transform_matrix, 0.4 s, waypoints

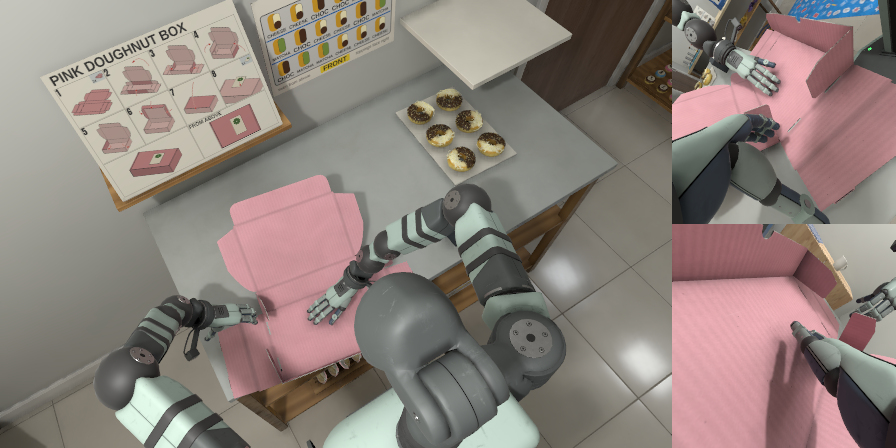R 435 -75 791, 1 -1 -100, 5 100 -1, 25, tips 47 87 62, 22 121 81, 4 128 86, -14 121 82. L 505 196 868, 2 14 -99, 11 98 14, 81, tips 13 21 98, 18 -98 99, 3 -98 100, -10 -99 97. Base. Camera 28 95 1987, 46 -21 -86, -51 -86 -7
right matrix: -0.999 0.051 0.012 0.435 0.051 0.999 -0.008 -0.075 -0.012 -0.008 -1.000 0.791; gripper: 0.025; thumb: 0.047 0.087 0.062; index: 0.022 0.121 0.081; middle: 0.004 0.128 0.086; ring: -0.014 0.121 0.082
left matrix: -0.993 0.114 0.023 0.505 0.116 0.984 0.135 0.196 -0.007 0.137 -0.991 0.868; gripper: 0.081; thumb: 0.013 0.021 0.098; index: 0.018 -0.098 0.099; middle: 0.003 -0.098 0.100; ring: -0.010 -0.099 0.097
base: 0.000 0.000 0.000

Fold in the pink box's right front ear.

right matrix: -0.999 0.038 -0.008 0.427 0.038 0.997 -0.072 -0.084 0.005 -0.073 -0.997 0.811; gripper: 0.014; index: 0.022 0.120 0.081; middle: 0.009 0.107 0.102
left matrix: -0.993 0.114 0.025 0.473 0.116 0.980 0.163 0.187 -0.006 0.164 -0.986 0.931; thumb: 0.013 0.012 0.103; index: 0.018 -0.081 0.105; middle: 0.003 -0.080 0.105; ring: -0.010 -0.081 0.102
